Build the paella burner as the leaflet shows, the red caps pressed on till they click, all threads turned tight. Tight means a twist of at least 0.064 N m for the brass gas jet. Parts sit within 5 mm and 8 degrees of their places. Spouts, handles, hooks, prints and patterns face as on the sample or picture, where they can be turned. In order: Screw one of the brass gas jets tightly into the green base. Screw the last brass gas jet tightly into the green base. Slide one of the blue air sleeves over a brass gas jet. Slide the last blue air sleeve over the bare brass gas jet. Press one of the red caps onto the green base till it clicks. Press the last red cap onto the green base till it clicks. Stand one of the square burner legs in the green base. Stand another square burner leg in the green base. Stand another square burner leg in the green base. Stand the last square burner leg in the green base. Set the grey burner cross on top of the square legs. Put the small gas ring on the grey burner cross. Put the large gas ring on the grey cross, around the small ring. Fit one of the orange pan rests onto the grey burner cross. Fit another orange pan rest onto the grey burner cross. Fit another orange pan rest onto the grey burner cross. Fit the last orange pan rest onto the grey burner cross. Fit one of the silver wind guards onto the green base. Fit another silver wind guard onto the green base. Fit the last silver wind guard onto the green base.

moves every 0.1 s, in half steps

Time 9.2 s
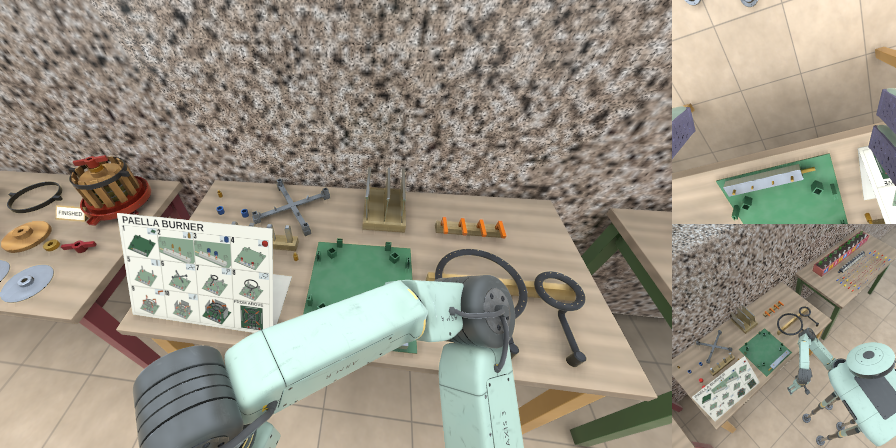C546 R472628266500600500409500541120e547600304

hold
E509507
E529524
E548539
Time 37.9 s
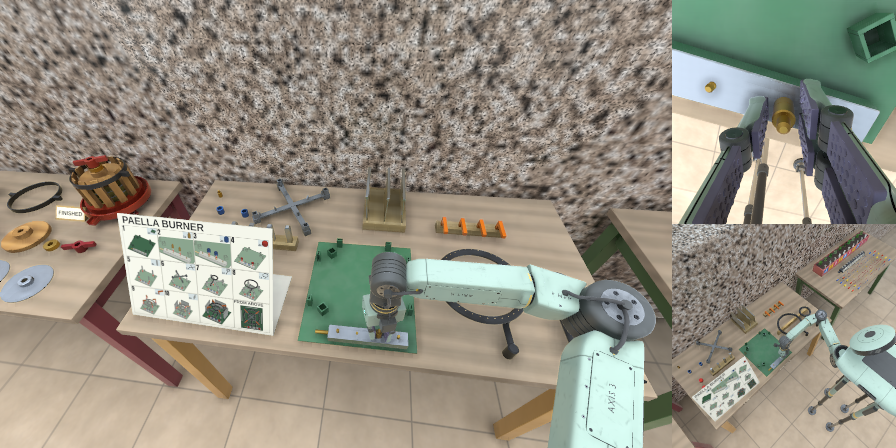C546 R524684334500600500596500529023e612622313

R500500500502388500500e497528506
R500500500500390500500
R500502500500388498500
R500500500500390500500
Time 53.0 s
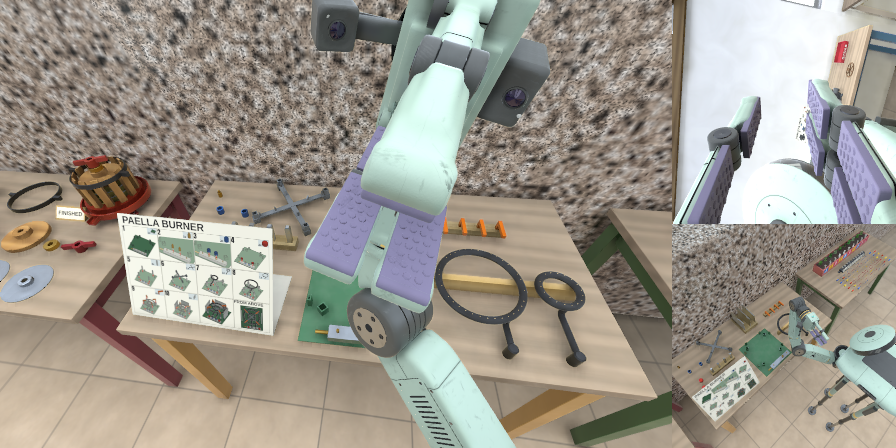C546 R508516271470502405480598509034e519600304

R527482565470438548500e421512442
R510496569468442545500e427512439
R491508568465444541500e430512435
R474518564465448537500e436512434
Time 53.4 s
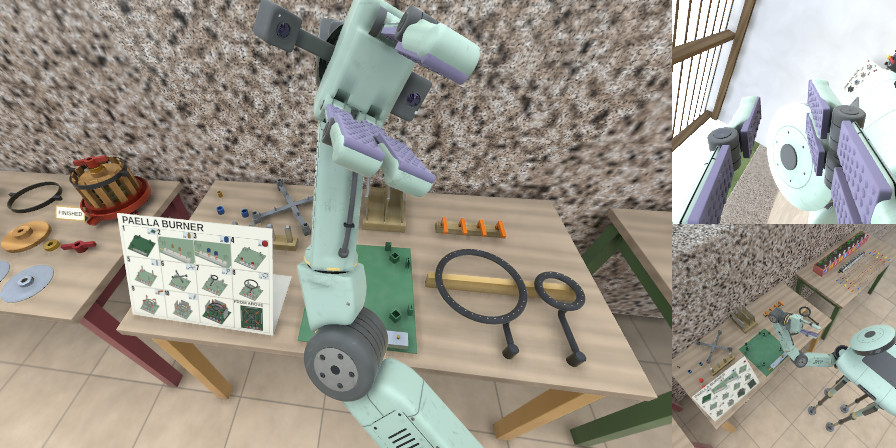C546 R510515283508479403456587478034e504603291

R461526556464452533500e443510437
R454530547466456529500e453510440
R449532537467462525500e460510443
R447532527468466520500e464508446
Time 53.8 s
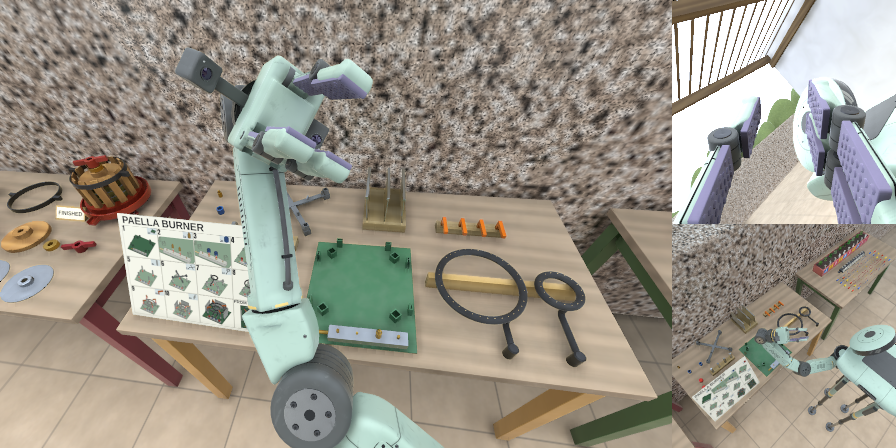C546 R501522294544462419452566443034e493605279

R446534519470470518500e469508448
R447532513474474516500e478508457
R457526508477478511500e481506462
R462524503481480509500e483506468
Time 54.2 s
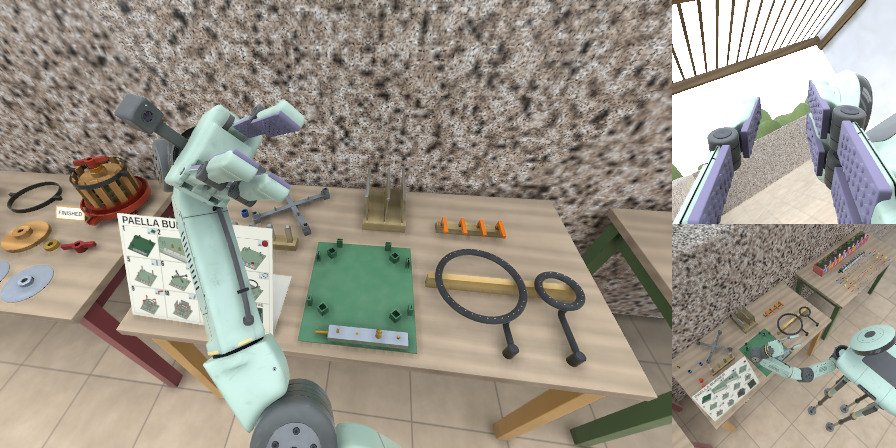C546 R489529297565452440460545420034e488607269

R470518500487486506500e489504475
R480512501490492503500e494502485
R490506501
R498502500498498500500
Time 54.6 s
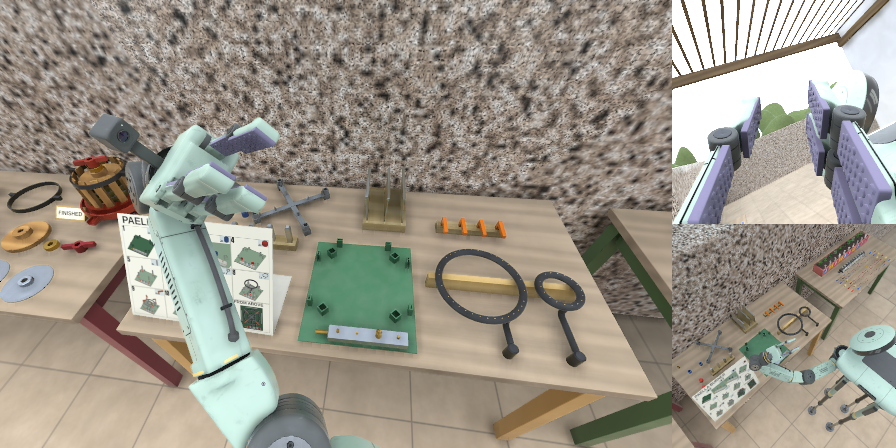C546 R485531297569451447463539416034e486607265

hold
hold
hold
hold
R505502509497502505500
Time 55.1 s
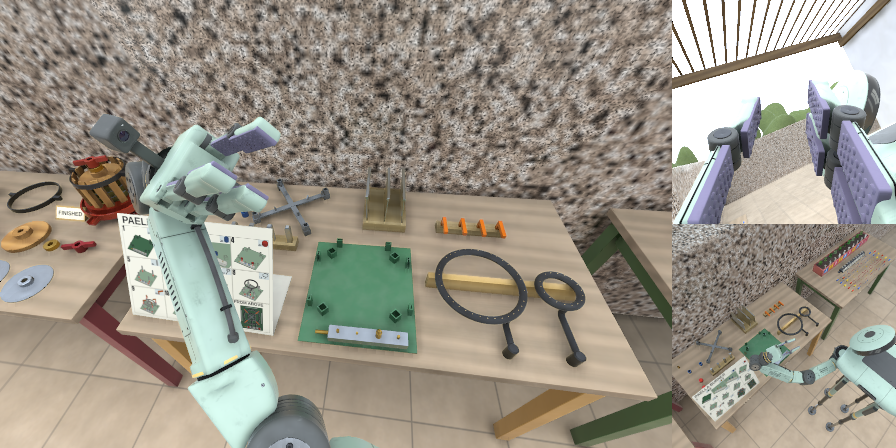C546 R485531297569450447464539415034e486607265

R521508533487504512500
R545516564476506519500
R567528594464508529500
R591542619451508541500
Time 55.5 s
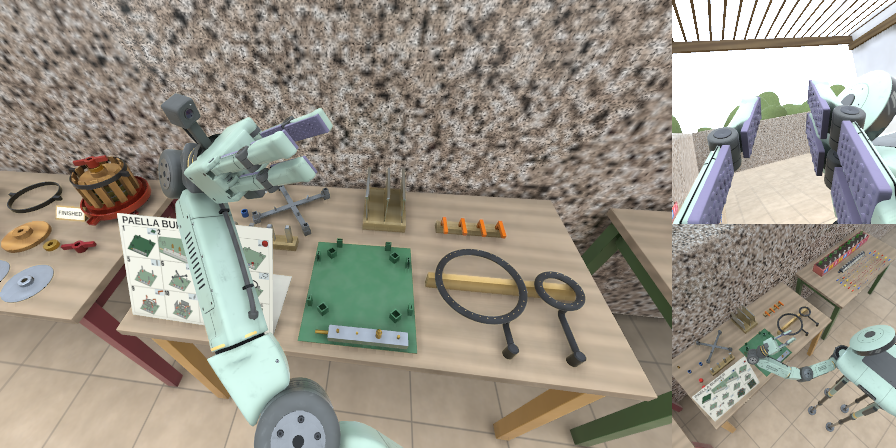C546 R494535310574452452456519412034e488607270

R614558640440510551500
R641580658430512560500e536502570
R660604664423512569500e545506579
R671630658420510576500e553504579
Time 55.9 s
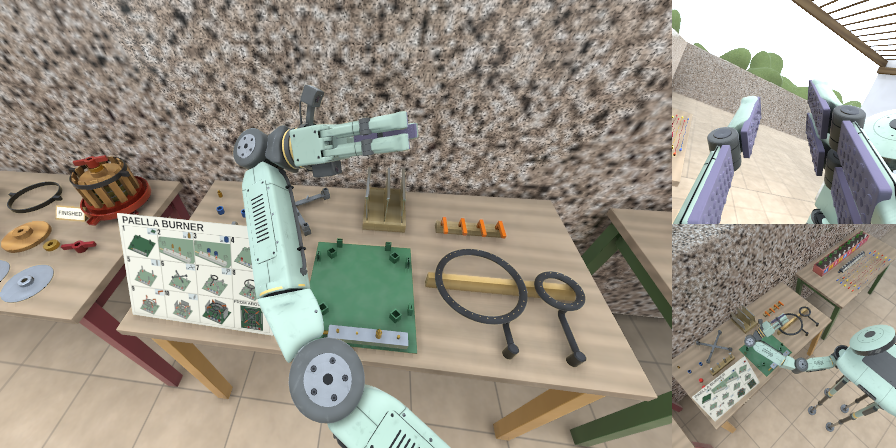C546 R522551341588466465453458423034e496608285

R682654651414506582500e561500576
R684676634413500589500e565496574
R675692615418496594500e574498571
R663706597423490599500e582500569
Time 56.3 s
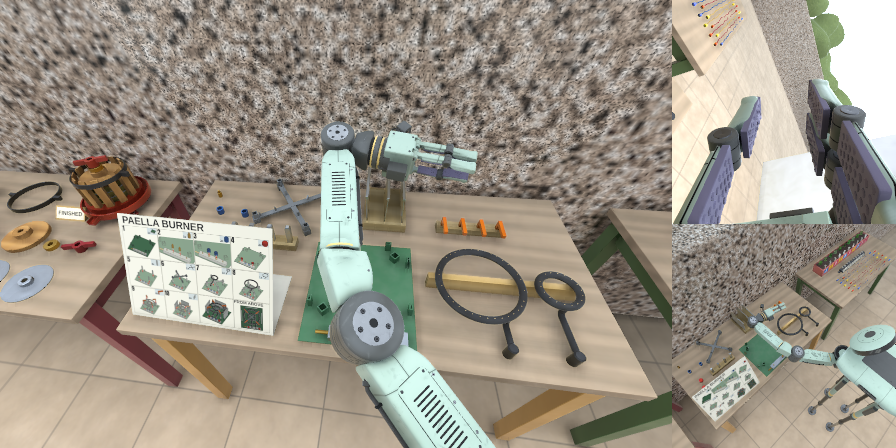C546 R564592372595513471505403475034e510608301

R642706575431484602500e585500563
R615698557441478601500e584496553
R589682544453474597500e583494545
R565662535466472591500e580494539
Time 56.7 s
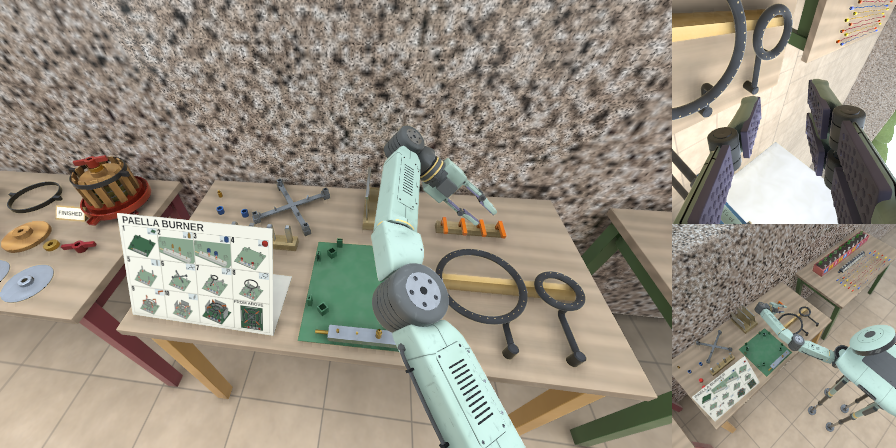C546 R587632384572561468568429518034e529609313

R547638530477474586500e579496532
R530612526488474576500e570496525
R519588522495476565500e561496518
R511566519499480553500e550496511
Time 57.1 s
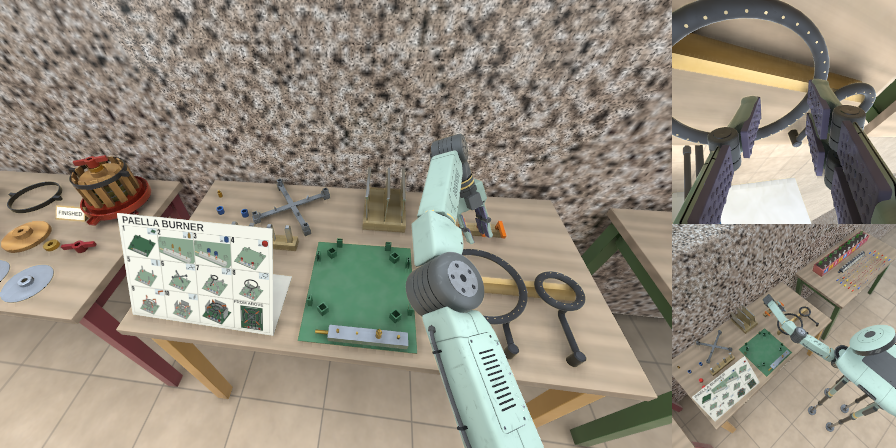C546 R593655388539587471589473537034e544609319

R506546515503486540500e538496509
R504528512504490526500
R501514506502496514500
hold
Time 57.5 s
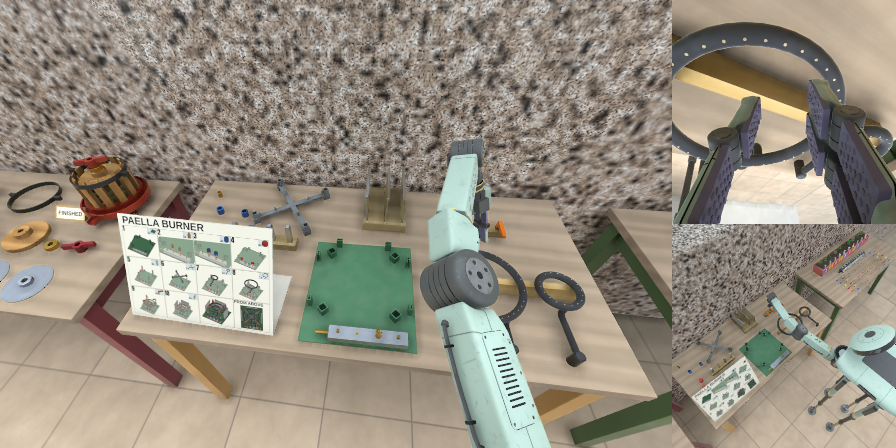C546 R593660390525593474590488542034e550609321

hold
hold
hold
B501502500
B501504500
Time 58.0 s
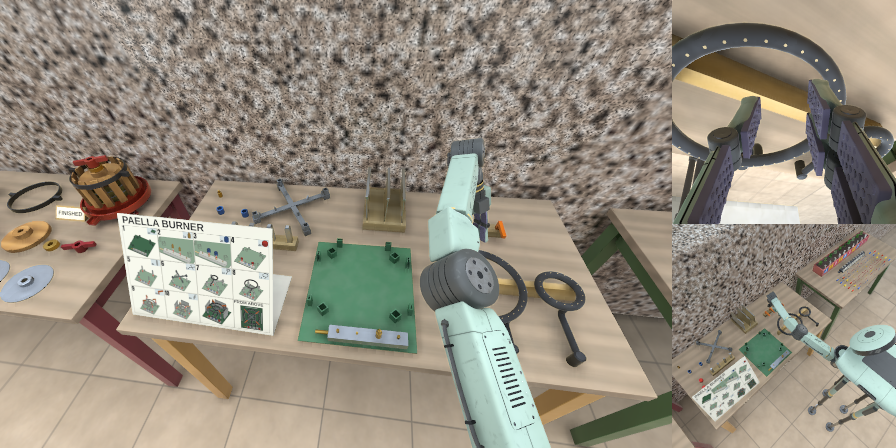C546 R593660391525593474590488542034e550609321

B501506500
B501507500
B502509500
B503511500
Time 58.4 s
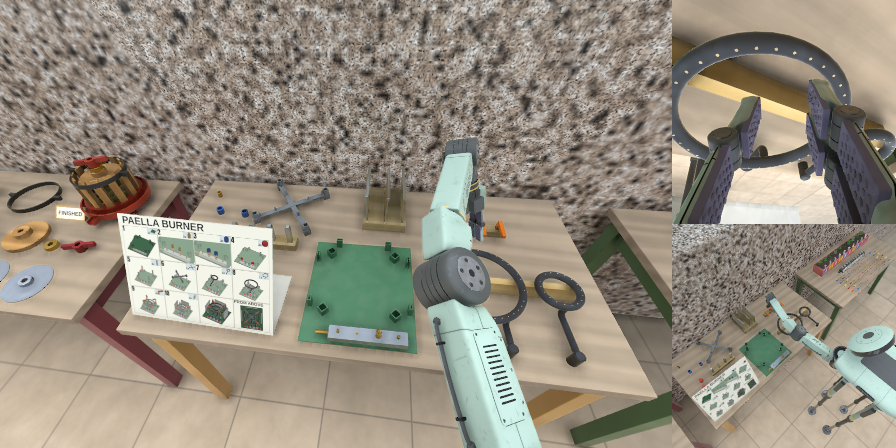C546 R590660392525593474590487542034e547609322

B503514500
B503516500
R500500500 B503517500
B504519500
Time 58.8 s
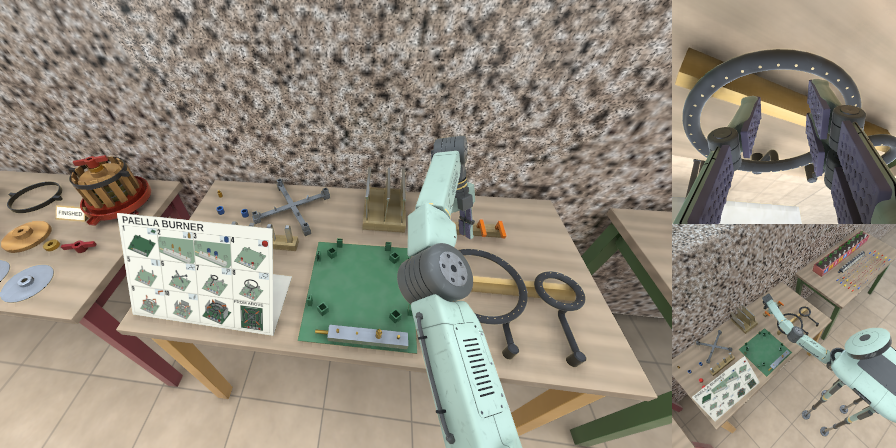C546 R583660394525593474590487542034e541609324

B504521500
B505523500
B505524500
B506526500
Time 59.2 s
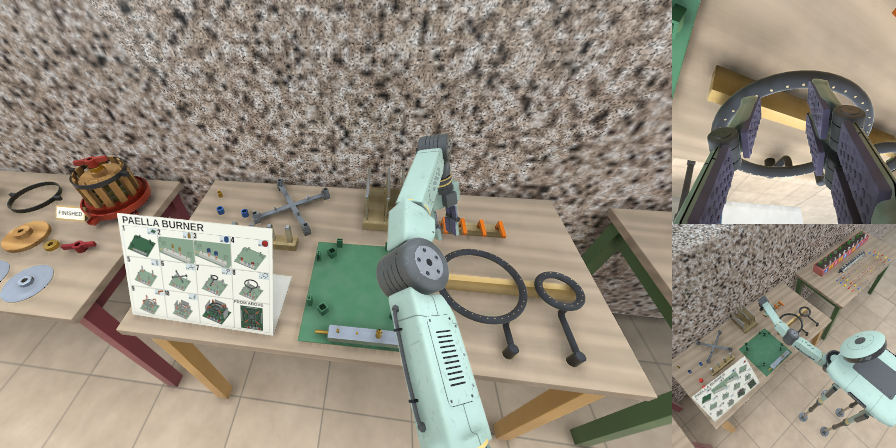C546 R574660397525593474590487542034e532609327

B506528500
B506530500
B506531500
B507533500
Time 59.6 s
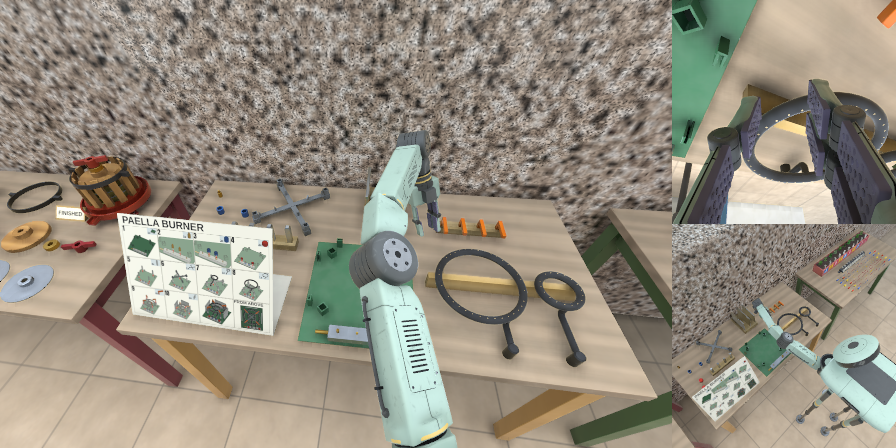C546 R561660402525593474590487542034e520609331

B507534500
B507535500
B507537500
B508538500
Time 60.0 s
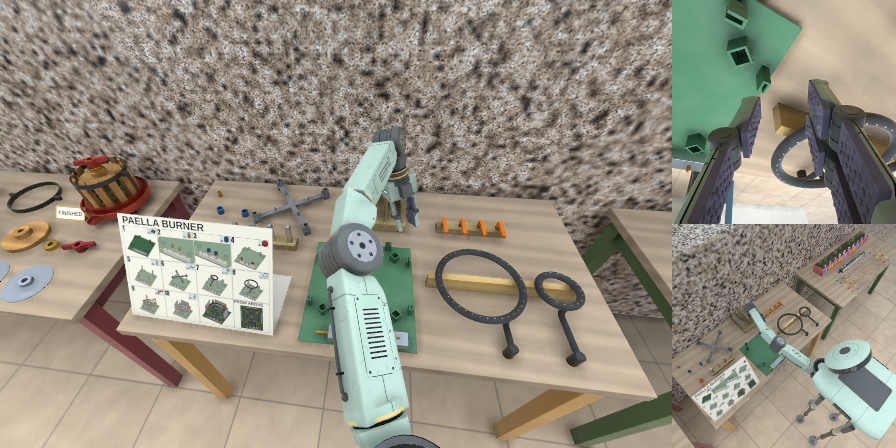C546 R549660406525593474590487542034e505609336

B508539500
B509541500
B509542500
B509543500
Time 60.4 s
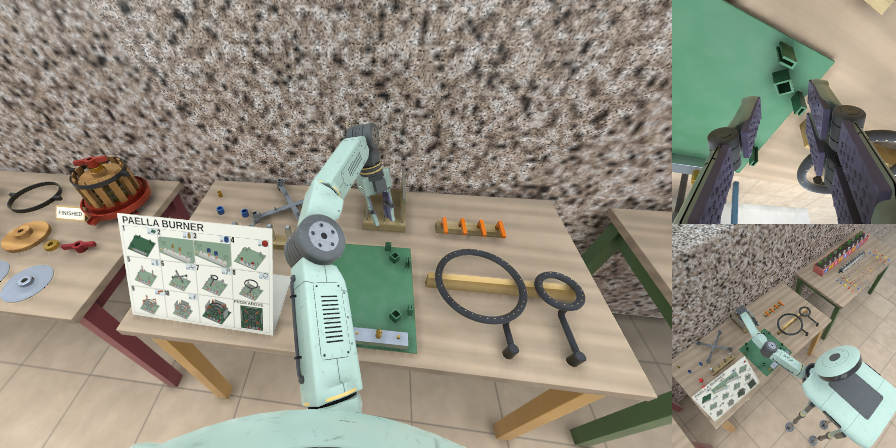C546 R532660412525593474590487542034e489609342

B508543500
B509544499
B509544499
B510546500
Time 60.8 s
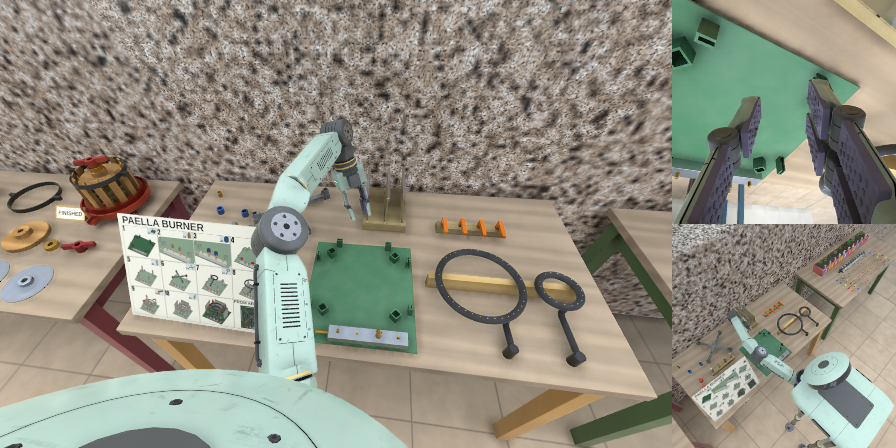C546 R513660419525593474590487541034e471609349

B510547500
B509547500
B509548500
B510548500
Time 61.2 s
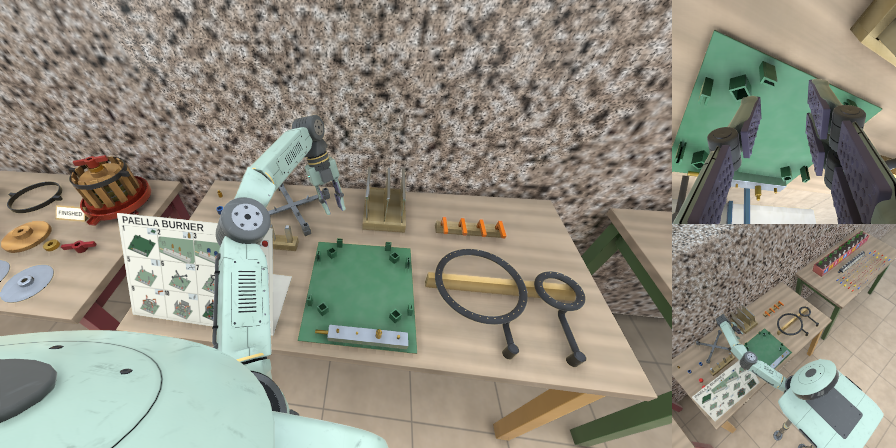C546 R493660426525593474590487541034e452609355

B510547500
B510547500
B510548500
B510548500
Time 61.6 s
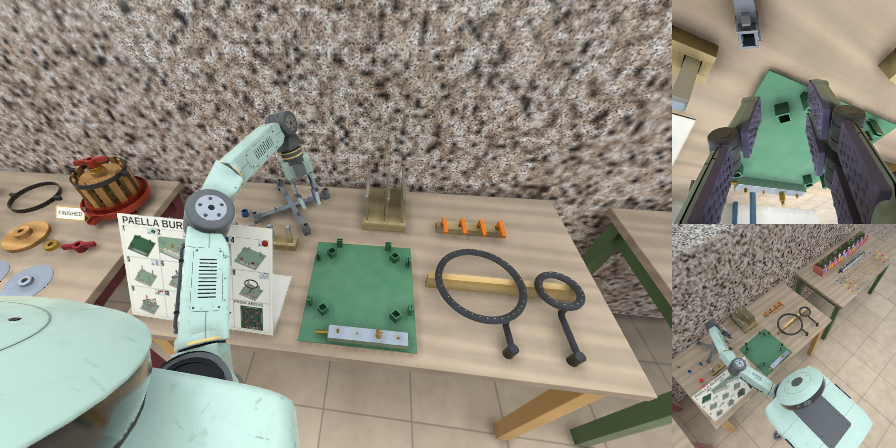C546 R473660433525593474590487542034e432609362

B509548500
B510548500
B510547500
B510547500
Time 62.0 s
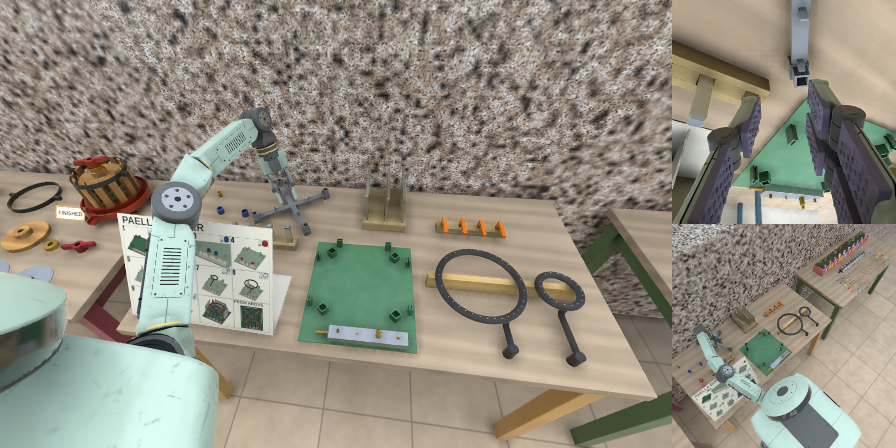C546 R456660439525593474590487542034e413609369

B509547500
B509546500
B509545500
B510545500
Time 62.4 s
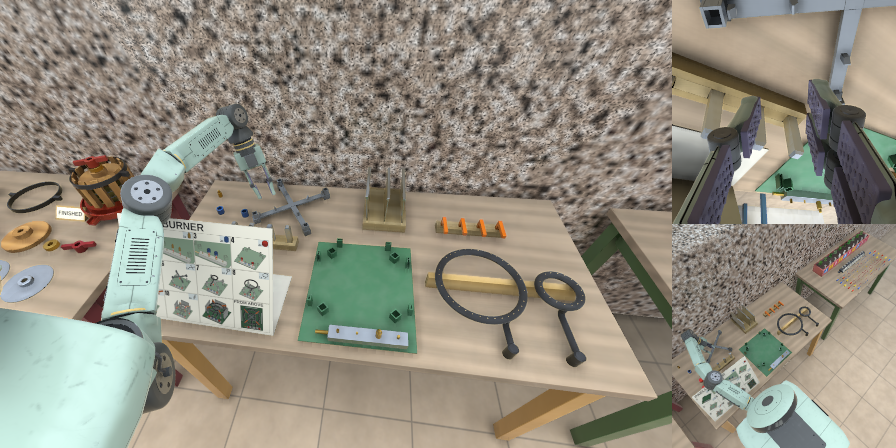C546 R435660446525593474590487541034e394609376

B509543500
B509543500
B509543500
B509542500
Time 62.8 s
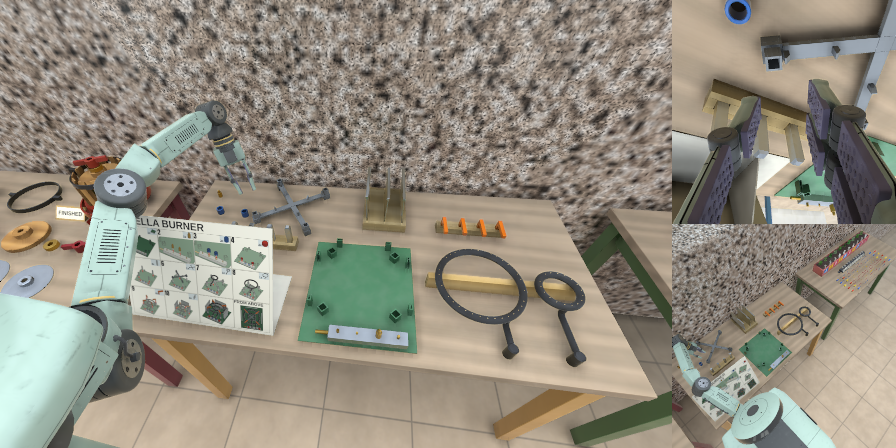C546 R417660453525593474590487542034e376609382

B508539500
B507538500
B507538499
B508536500
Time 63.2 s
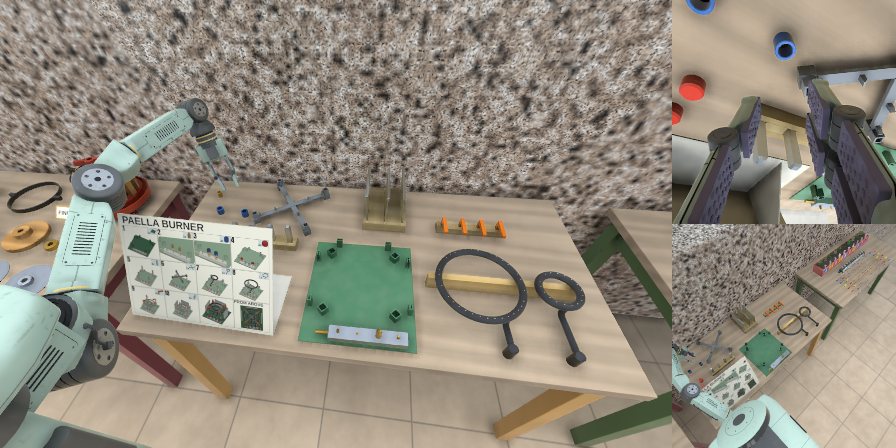C546 R402660458525593474590487541034e360609388

B508535500
B507534500
B506532500
B506530500
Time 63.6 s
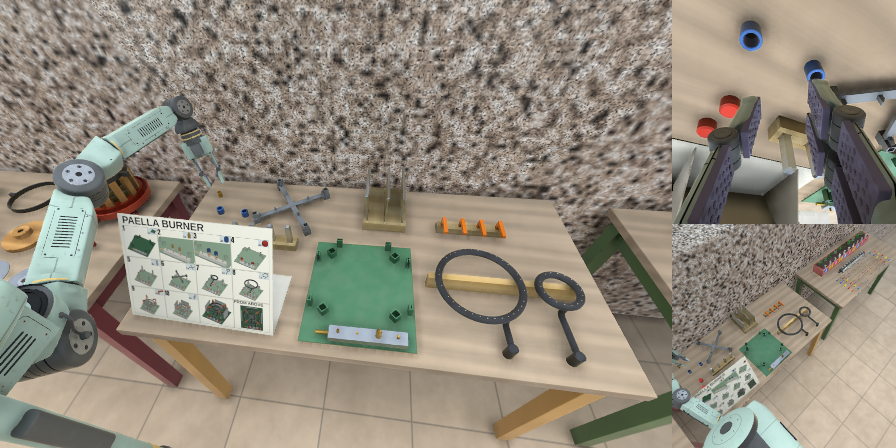C546 R390660463525593474590487541034e346609393

B506528500
B506527500
B505525500
B505524500
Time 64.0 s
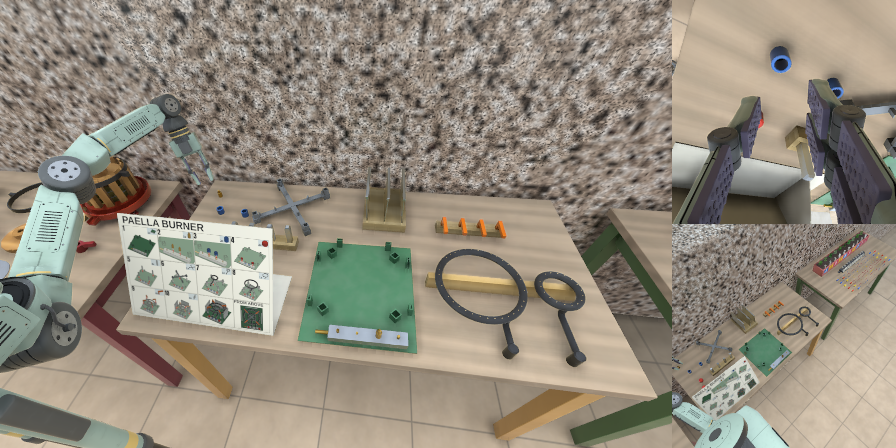C546 R379660467525593474590487541034e335609397

B504522500
B504520500
B504518500
B503516500
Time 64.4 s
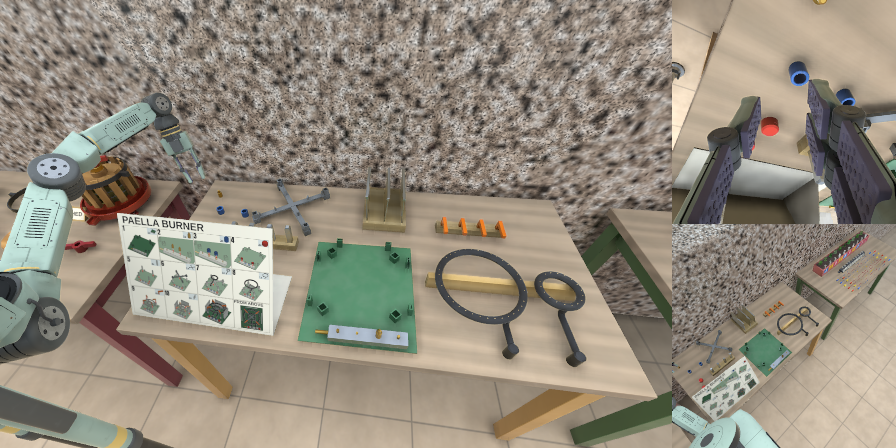C546 R370660469525593474590487541034e327609400

B503515500
B503513500
B502511500
B502508500
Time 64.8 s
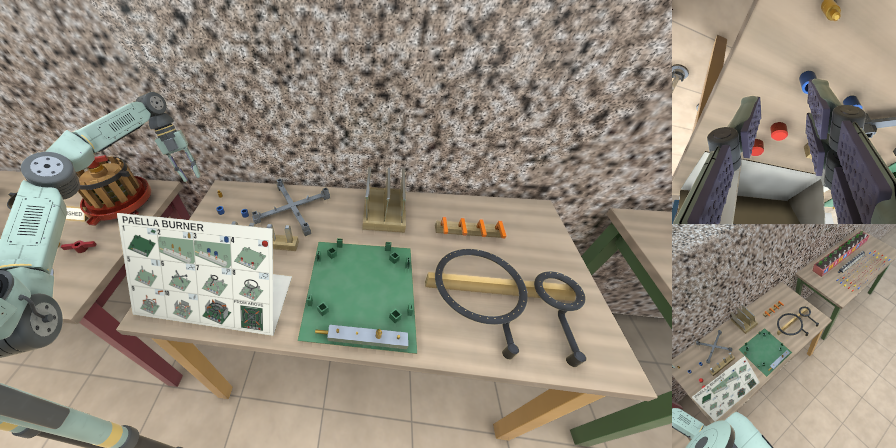C546 R364660472525593474590487541034e321609402

B501506500
B501504500
B500503500
hold
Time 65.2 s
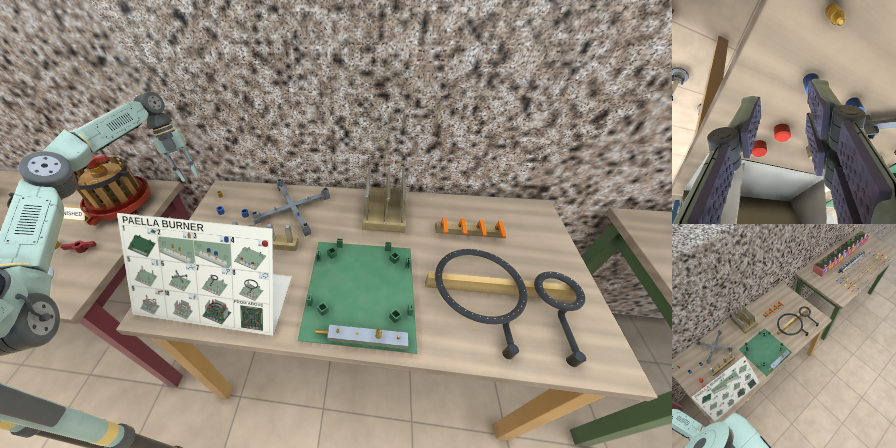C546 R363660472525593474590487541034e319609402

hold
hold
hold
R509512507503496506500
R527540520508488517500
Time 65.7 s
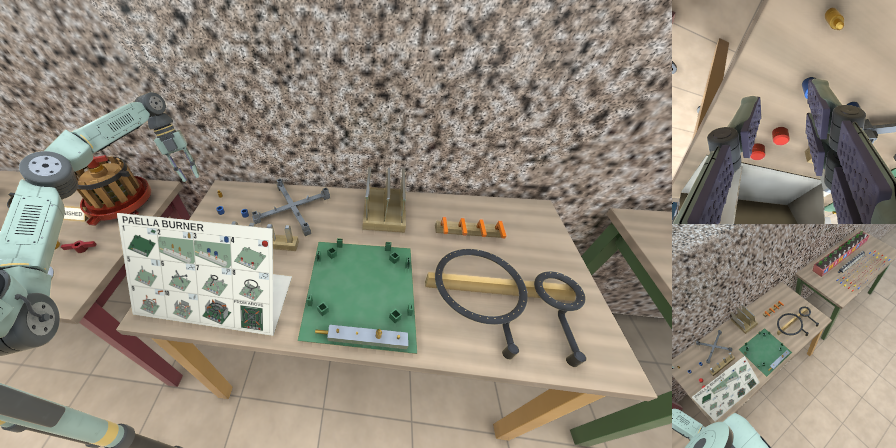C546 R364662473523594476589489543034e320609402

R552572539518480530500
R566590551527474535500e570506508
R563582550531476532500e571502504
R545554536525484523500e553500501
